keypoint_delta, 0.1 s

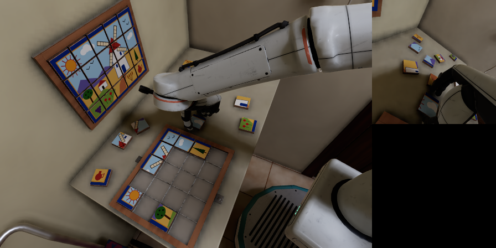R -6 567 455, 0 100 0, 52 1 86, 65, tips 21 24 176, 34 110 178, 9 110 178, -14 57 94, -30 55 85. Base. Camera 1437, -6 79 60, 100 8 0

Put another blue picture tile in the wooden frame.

R500510500505500507496500493t500501500i500498500m500497500l500500499 B500500500
